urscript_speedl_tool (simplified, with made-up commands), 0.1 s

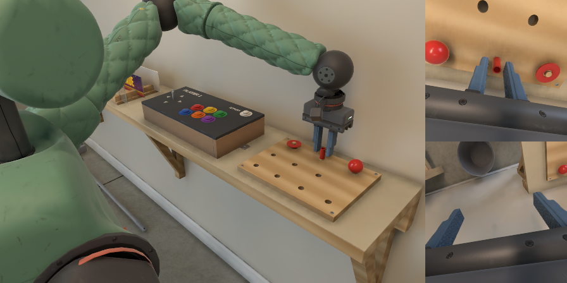R 426 172 427, 0 100 0, -60 0 80, 110. L 257 445 724, 0 100 0, -66 0 75, 25. Camera 491, -3 49 87, 100 7 0

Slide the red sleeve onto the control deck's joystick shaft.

right: speedl(in_tool([0.000, 0.000, 0.000, 0.00, 0.00, 0.00]), a=5)
right: rq_move(0)
left: speedl(in_tool([0.000, 0.000, 0.000, 0.00, 0.00, 0.00]), a=5)
left: rq_move(234)
